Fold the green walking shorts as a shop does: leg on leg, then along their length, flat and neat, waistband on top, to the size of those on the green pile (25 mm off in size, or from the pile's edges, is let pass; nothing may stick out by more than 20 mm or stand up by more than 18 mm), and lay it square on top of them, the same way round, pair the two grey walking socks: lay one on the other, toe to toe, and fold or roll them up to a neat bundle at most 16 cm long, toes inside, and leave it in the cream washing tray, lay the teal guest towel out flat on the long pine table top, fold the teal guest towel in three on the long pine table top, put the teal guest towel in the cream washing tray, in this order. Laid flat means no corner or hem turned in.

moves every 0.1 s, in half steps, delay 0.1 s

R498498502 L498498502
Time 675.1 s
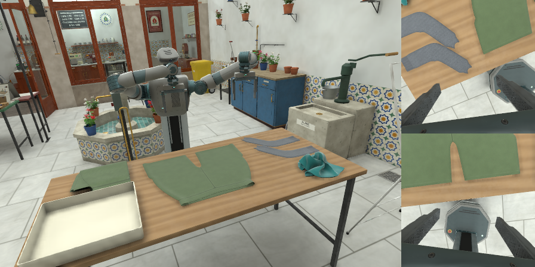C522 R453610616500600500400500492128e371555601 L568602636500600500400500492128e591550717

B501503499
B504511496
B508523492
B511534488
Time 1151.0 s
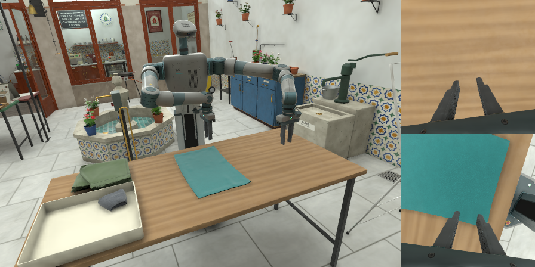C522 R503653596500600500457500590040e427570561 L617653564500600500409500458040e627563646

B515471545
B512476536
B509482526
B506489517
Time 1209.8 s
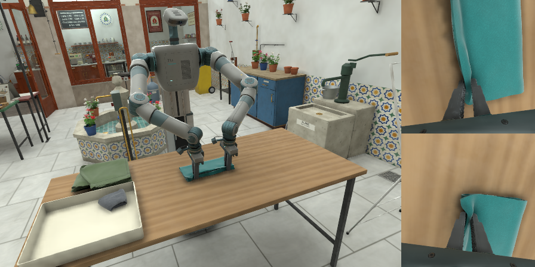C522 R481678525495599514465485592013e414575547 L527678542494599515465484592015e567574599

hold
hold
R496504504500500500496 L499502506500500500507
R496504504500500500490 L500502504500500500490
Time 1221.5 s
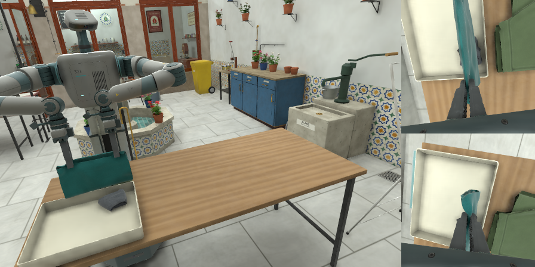C522 R351620470505599487462514591008e264540469 L396620488505599487462514592007e466538536

R498500478498500500500 L498500476498500500500
R496500453496502500500 L498502452496502498500
R494502431 L496502429
R493502421496502498500 L495502421496502498500
R493502419496502498500 L495502417494502497500
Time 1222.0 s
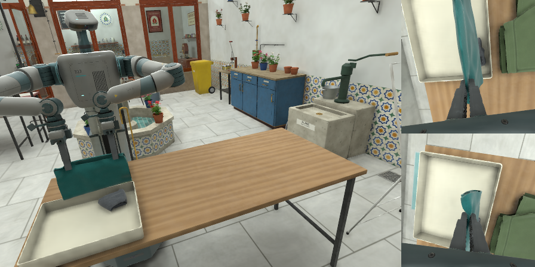C522 R351620466505599486462515591008e263540469 L396620484506599487463515592007e464539534

R495502421494502497500 L497502419
R495502423494502497500 L497502419494502497500
R495502423494502497500 L499502420494502499500
R495502421494502497500 L497502419494502499500
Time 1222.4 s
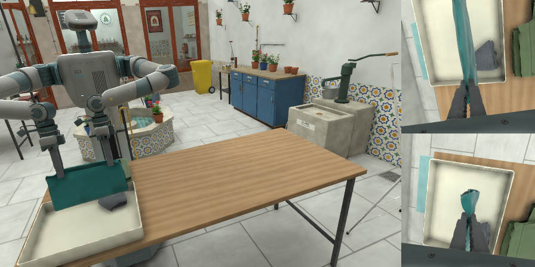C522 R349621452506599484464517592008e262540469 L395621469507599485464517592007e458539529

R495502419494504497500 L497504419492502499500e454504470
R495500419494504499500 L497502419492502497500
R497500423494502499500e514498497 L499502422492502497500
R504502430494502499500 L504504428
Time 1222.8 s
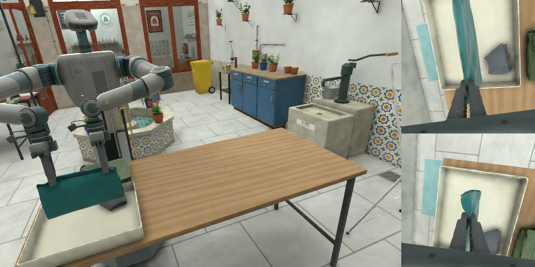C522 R349622439507598482466519592008e262541469 L394622456507598482465519592007e451540525

R509506439494500497500 L511508439494502497500
R517510445494500497500 L519510445
R519512449494500497500 L521512448494500497500
R521510450 L521512448494500499500
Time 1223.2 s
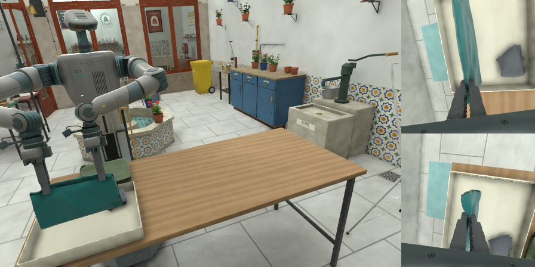C522 R349623429507598480466521592008e265541469 L395623446507598481466521592006e445541521

R521510450494500499500 L521512450494500499500
R521510450 L521510450494500497500
R521512450494500499500 L523510450494500497500
R519510449494500497500 L521510450494500497500
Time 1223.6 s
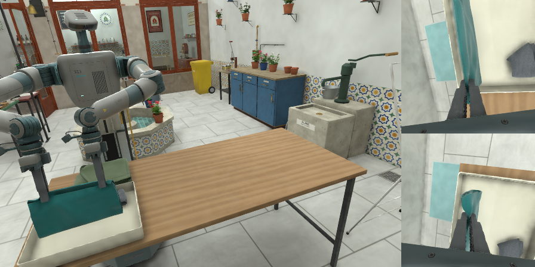C522 R352625420508597478466523591008e270543468 L398625437508597479466523591006e441544520

R518510451 L520512454494500497500
R515514461 L515514463
R510518475 L510518475
R507522485 L509522485
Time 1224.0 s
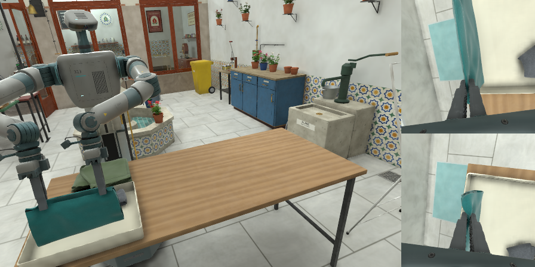C522 R356628411509597476466525591007e276545468 L401628428509597477467525591006e436546518

R505522490 L507524491
R505522490 L505524492
R505522492 L505524492
R503524494496502500500 L505524494496500500500e482512494
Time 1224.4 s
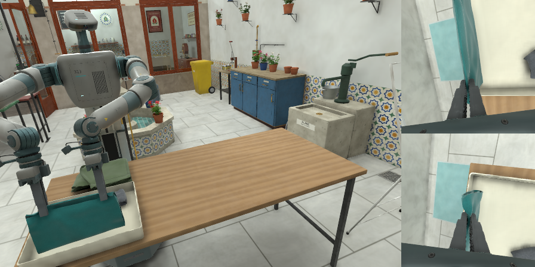C522 R357632409509597476466525591007e279548468 L402632426509597476467525591006e434549517

R502526500 L504526498e488514499
R500528504494500499500 L502526504494500499500
R499528506 L499526506
R499528506494500497500 L499528506494500497500
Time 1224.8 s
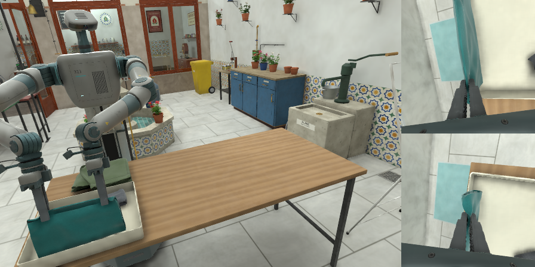C522 R357635408509596475467527591007e280550468 L403635424509596475467526590006e432550517

R500524504 L500526504
R500518504 L500518504
hold
hold
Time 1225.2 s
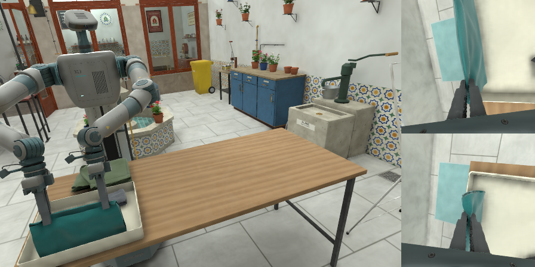C522 R357640408510596473467529590007e279553469 L402640425510596473467529590006e432553517

hold
L502498504
hold
hold
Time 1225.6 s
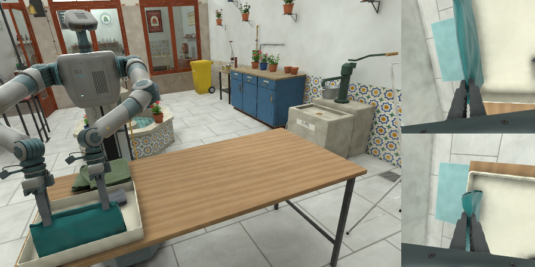C522 R357641408510596473467529590007e279553469 L402641425510596473467529590006e432553517

hold
hold
L504498504
hold
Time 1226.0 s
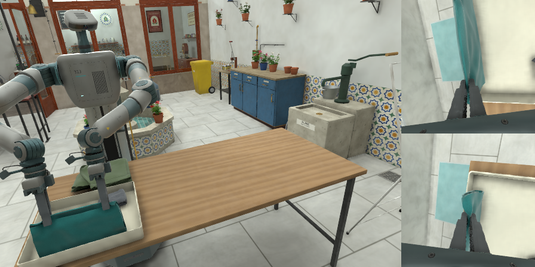C522 R357641408510596473467529590007e279553469 L402641425510596473467529590006e432554517

hold
hold
hold
hold
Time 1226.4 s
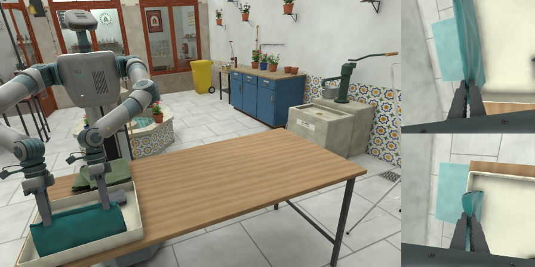C522 R357641408510596473467529590007e279553469 L403641425510596473467529590006e433554518

hold
hold
hold
hold
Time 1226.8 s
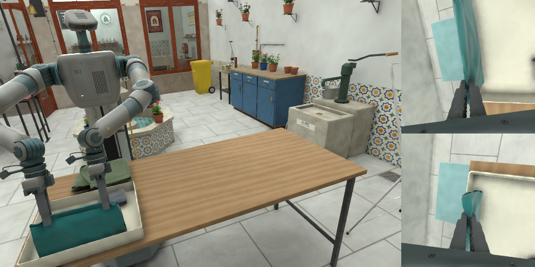C522 R357641408510596473467529590007e279553469 L403641425510596473467529590006e433554518

hold
hold
hold
R500494498 L502492498
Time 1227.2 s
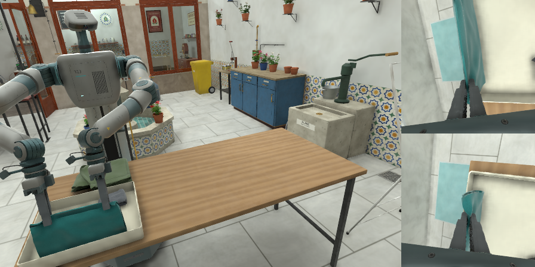C522 R357641408510596473467529590007e279553469 L403641425510596473467529590006e433554518

R503490494 L505490494
R505486490 L505486490
R505486488 L505486488
R505490486 L507490489498500500500
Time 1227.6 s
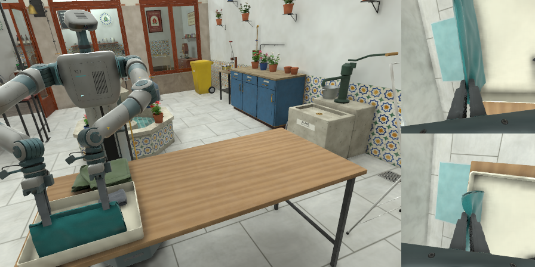C522 R357640407510596473467529590007e280553469 L403640424510596473467529590006e432553517

R505494486 L507494489
R507498487 L507498487
R507500489 L507500489
R505504494498500500500 L505504492
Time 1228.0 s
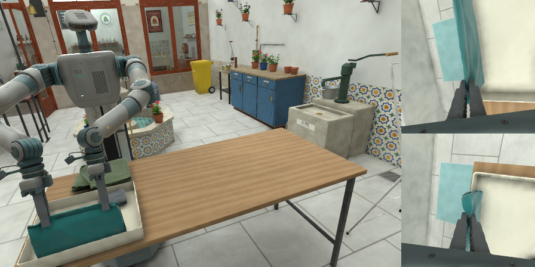C522 R358639404510596473467529590007e282552469 L404639421510596473467529590006e430553516

R502508498496500500500 L502508500496500498500
R500510504 L500512504
R497512508496500498500 L499512508494500497500
R494512518494500497500 L497512516494500497500
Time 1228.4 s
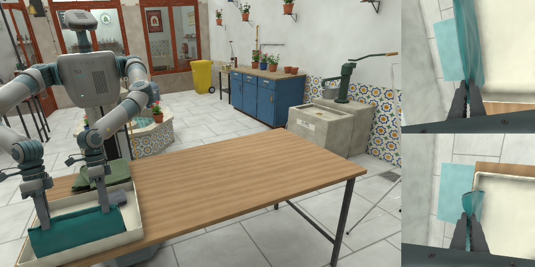C522 R359641403510595472467530590007e283553469 L404641420510595472467530590006e429554516

R490510525492500497500 L494510528492500497500
R489510533490500497500 L489510535490500497500
R487508537490500497500 L489508539488500497500
R486508541490500495500 L489508539488500497500e533498513
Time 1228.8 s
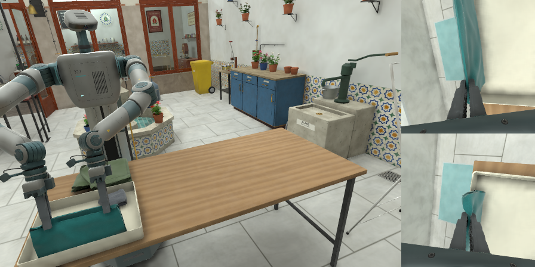C522 R358643406511594468468534588007e279554469 L403643423512594469467534588006e433555518

R486510541490500495500 L489510539490500497500e527500512
R486514541490500495500 L486514541490500497500
R486520543490500497500 L486520543490500497500
R486524543490500497500 L486524545490500497500
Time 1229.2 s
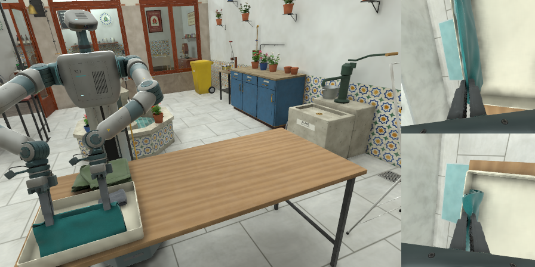C522 R355645412514592463469539587007e272556470 L401645429513592463468539586006e438555520

R486526545488500497500 L486526545490500495500
R484526545488500497500e475518508 L486526545490500495500
R484526543490500495500e473520510 L484526545490500495500
R487526537490500495500 L489528539490500497500
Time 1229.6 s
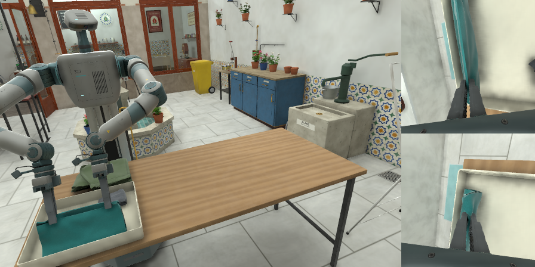C522 R353649419515590458469544584007e267559471 L399649435515590458469544584006e442558522

R489530533492500497500 L489530535490500497500
R491530531492500497500 L491530529492500497500
R491530529492500497500 L491530529492500497500
R489530529492500497500 L491530529492500497500
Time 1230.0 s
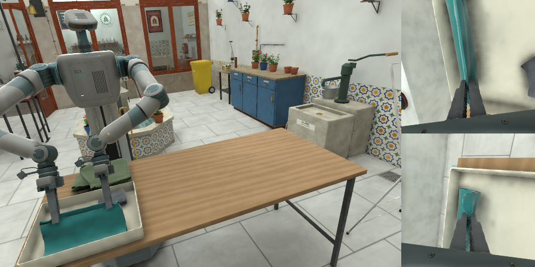C522 R351654424517587454470549582007e263562473 L397654441517587454470549582006e444561524

R489530529492500497500 L491530529492500497500
R490530527492500497500 L491530529492500497500
R492532527492500497500 L492532527492500497500
R492532525492500497500 L494532526492500497500
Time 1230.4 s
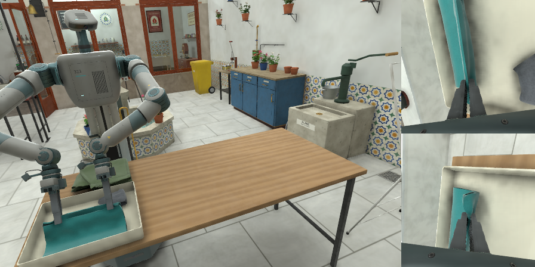C522 R349659428518585451471553580007e261567475 L395659445518585451471552580006e444566526

R492532525 L494534526
R492532523494500499500 L494534524494500497500e492524505
R494534524 L494532522494500497500
R494534522496500498500 L492534521
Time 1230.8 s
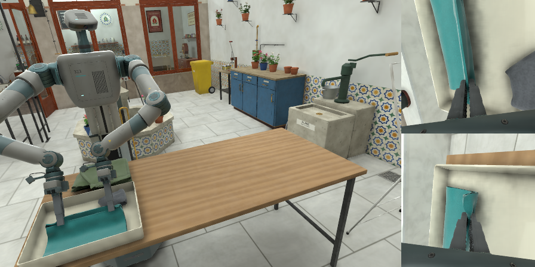C522 R348665432519583448471555578007e259572477 L394665449519583448471555578006e443571528

R494534522496500498500 L494532522496500500500
R494528518 L494528518
R495524516 L497524516
R497520512 L497522512
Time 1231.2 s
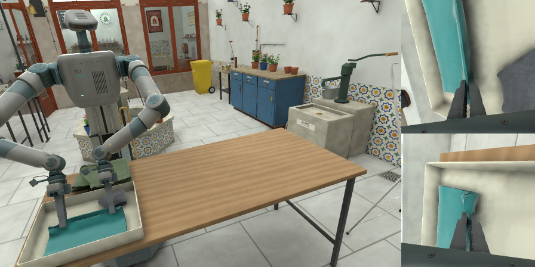C522 R347670435520582446472557577007e258577479 L393670452520582446472557577006e442574529

R497516510 L497518510
R499512508 L499512506
hold
hold
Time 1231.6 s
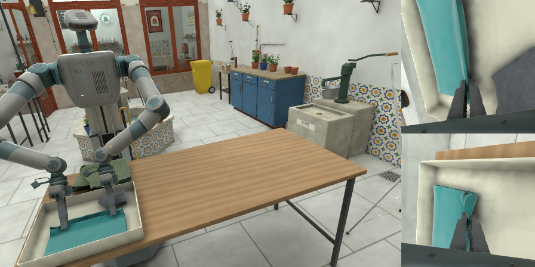C522 R347674436520582446472558577007e258579480 L392674453520582446471557577006e442577530

hold
R500496500502500502513e509490493 L502498502502500500514
R500494498504500502500 L502496500
R502494496 L502494498504500500500
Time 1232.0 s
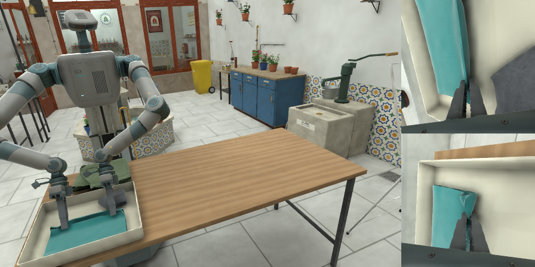C522 R347674436520582446472557577019e258579480 L392674453520582446472557577020e442577530

R502496502506500503500 L500494500506500503500
R499498510510500503500 L497496510512500505500
R494498518516500505500 L494498518516500505500
R492498523519500508500 L494498526519500508500
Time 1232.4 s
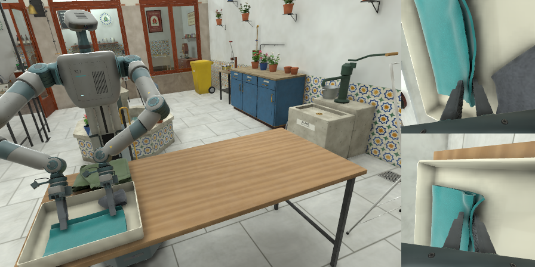C522 R347674436519584449471555579020e260577479 L392674453519584449471554579020e442576529

R492498527521500508500 L492498527521500508500
R491498529523500508500 L491498529521500508500
R491496529521500508500 L490498527521500508500
R492490523517500508500 L492490523517500508500
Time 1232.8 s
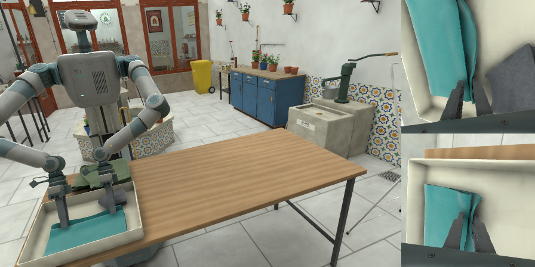C522 R345674440515590458469545584020e260574478 L391674457515590458469544584020e442574529

R494482520512500505500 L494482518512500505500
R497474514510500503500 L497474514508500503500
R497470510508500503500 L499470510508500503500e505476492
R500462504508500503500 L500464504508500503500e503470490
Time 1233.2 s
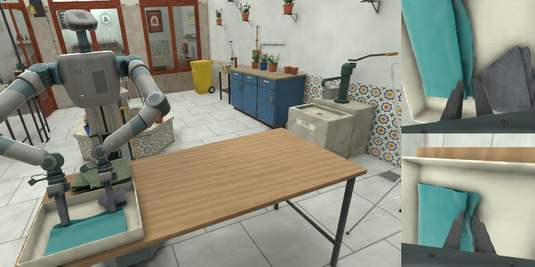C522 R344672443513593466468537587020e260571476 L390672459512593466468537587020e443572528

R502454498510500505500 L502456498510500503500
R505448492512500505500 L505450494512500505500
R505446492512500505500 L505446492512500505500
R505444490512500505500e516458483 L505444492512500505500
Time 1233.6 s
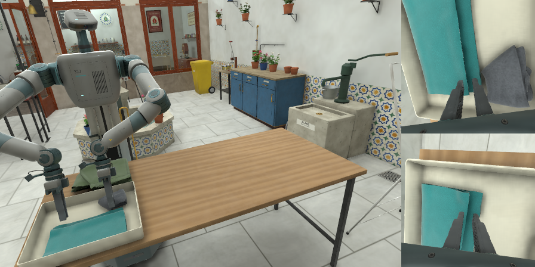C522 R344667443511595470468532589020e261566475 L390667459511595469467533589020e444566527

R505444492512500505500e513458485 L505444490512500505500
R505444492512500505500e515460485 L505444492512500503500
R505446492512500503500 L505446492512500503500
R504460496 L502460496
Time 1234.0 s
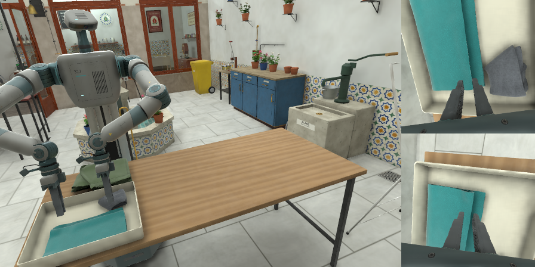C522 R345657441508597476467525591020e262559472 L391657457508597477467525591020e445561525

R502476498
R500490502502500502500 L500490500502500502500
L500496502
hold
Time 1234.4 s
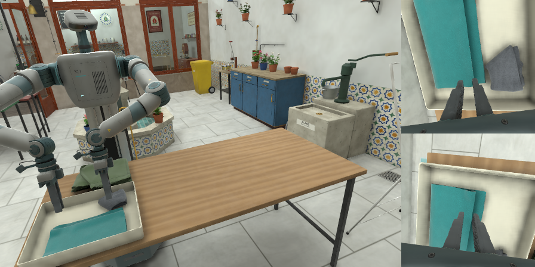C522 R345653440508598480467521592020e262556471 L391653457508598480466521592020e445558524

hold
R502510500500500500540 L494510499500500500540
R502522498502500500500 L488522495502500500500
R502532496 L483532490
